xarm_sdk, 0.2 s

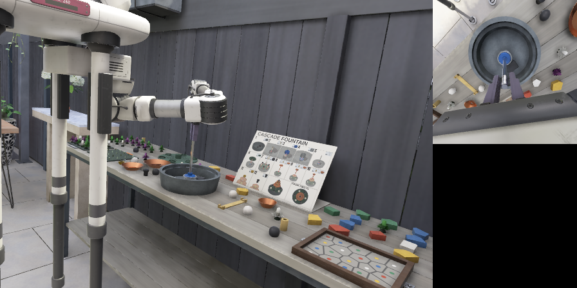R 621 -16 226, 0 1 -100, 40 92 0, 21. Base. Camera -300 -1004 446, 73 67 -17, 69 -72 11
arm.set_servo_cartesian([621.4, -16.1, 226.3, 179.8, -0.2, 156.3])
arm.set_gripper_position(159)
base.move(0.0, 0.0, 0.0)

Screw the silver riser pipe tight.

arm.set_servo_cartesian([621.4, -16.0, 226.4, 179.8, -0.2, 156.2])
arm.set_gripper_position(0)
base.move(-0.1, 0.0, 0.0)
